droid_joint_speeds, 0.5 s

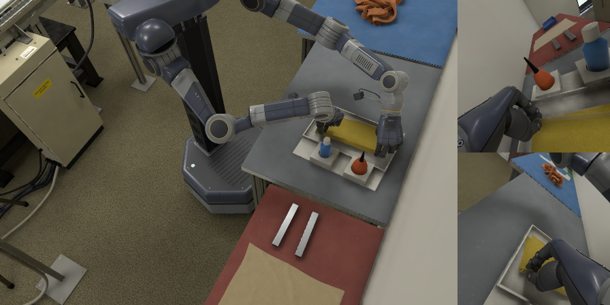R joints -3 66 -58 54 75 -82 -55, 509 92 29, 3 -14 -99, -21 97 -15, 0, tips 16 38 124, 23 50 126, 7 49 125, -10 43 56, -22 42 50. L joints 20 69 -58 36 86 -59 -52, 706 140 29, 9 -11 -99, -61 78 -14, 0, tips 16 -35 123, 23 -47 125, 7 -46 124, -10 -43 56, -22 -42 51. Torso joints 504. Base. Camera 991 -594 1135, -48 29 -82, 66 74 -13

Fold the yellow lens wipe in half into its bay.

[0.04, -0.01, 0.01, 0.02, 0.00, -0.02, -0.02, 1.00, 0.000, 0.000, 0.000, 0.000, 0.000, 0.000, 0.000, 0.000, 0.000, 0.000, 0.000, 0.000, 0.000, 0.000, 0.000, 0.00, 0.00, 0.00, 0.01, 0.00, 0.00, 0.00, 1.00, 0.000, 0.000, 0.000, 0.000, 0.000, 0.000, 0.000, 0.000, 0.000, 0.000, 0.000, 0.000, 0.000, 0.000, 0.000, 0.000, 0.000, 0.000, 0.000]
